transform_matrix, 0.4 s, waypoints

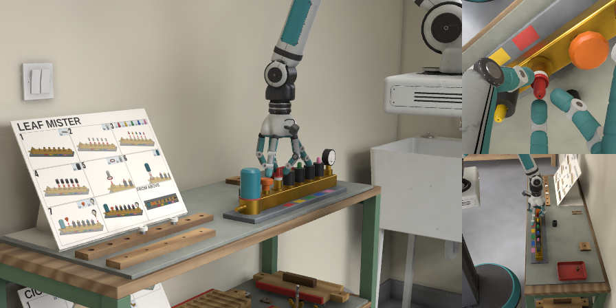R 487 -15 117, 0 0 -100, 98 -18 0, 25, tips 0 -21 146, 102 -33 138, 12 16 146, -12 16 146, -103 -34 138. Camera -163 1670 441, 42 -89 -16, -90 -43 1
matrix: 0.180 0.984 -0.001 0.487 0.984 -0.180 -0.001 -0.015 -0.001 0.000 -1.000 0.117; gripper: 0.025; thumb: 0.000 -0.021 0.146; index: 0.102 -0.033 0.138; middle: 0.012 0.016 0.146; ring: -0.012 0.016 0.146; little: -0.103 -0.034 0.138

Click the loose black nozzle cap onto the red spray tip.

matrix: 0.180 0.984 -0.001 0.508 0.984 -0.180 -0.001 -0.024 -0.001 0.000 -1.000 0.149; gripper: 0.043; thumb: 0.000 -0.029 0.147; index: 0.112 -0.037 0.130; middle: 0.017 0.023 0.146; ring: -0.018 0.024 0.147; little: -0.109 -0.035 0.134
